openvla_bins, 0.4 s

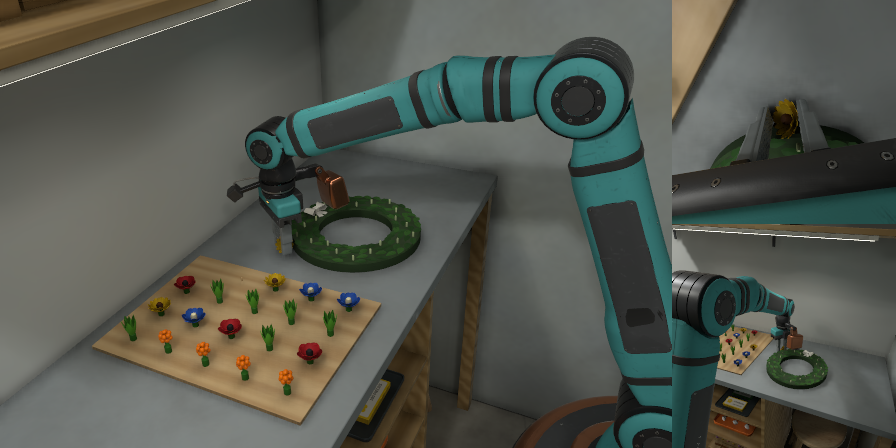R -108 42 1272, 4 86 51, -45 -44 78, 28. Camera 692, -4 -86 -51

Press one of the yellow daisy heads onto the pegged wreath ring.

124 128 128 128 128 128 63
